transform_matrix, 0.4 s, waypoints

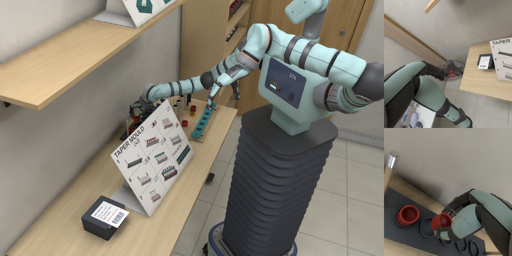R 457 -549 67, 3 2 -100, 44 -90 -1, 26, tips 12 18 105, 18 56 105, 3 57 105. L 440 114 551, 0 0 -100, -100 0 0, 81, tips 13 10 103, 18 -89 104, 3 -90 105. Base. Camera 949 743 1067, -43 -67 -61, -86 51 5
right matrix: 0.900 0.436 0.028 0.457 0.435 -0.900 0.024 -0.549 0.036 -0.010 -0.999 0.067; gripper: 0.026; thumb: 0.012 0.018 0.105; index: 0.018 0.056 0.105; middle: 0.003 0.057 0.105
left matrix: 0.001 -1.000 -0.003 0.440 -1.000 -0.001 0.004 0.114 -0.004 0.003 -1.000 0.551; gripper: 0.081; thumb: 0.013 0.010 0.103; index: 0.018 -0.089 0.104; middle: 0.003 -0.090 0.105
base: 0.000 0.000 0.000

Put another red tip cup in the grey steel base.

right matrix: 0.898 0.440 0.032 0.460 0.439 -0.898 0.020 -0.545 0.037 -0.004 -0.999 0.047; gripper: 0.011; thumb: 0.014 0.034 0.101; index: 0.017 0.047 0.103; middle: 0.003 0.052 0.103
left matrix: 0.001 -1.000 -0.003 0.439 -1.000 -0.001 0.003 0.113 -0.003 0.003 -1.000 0.551
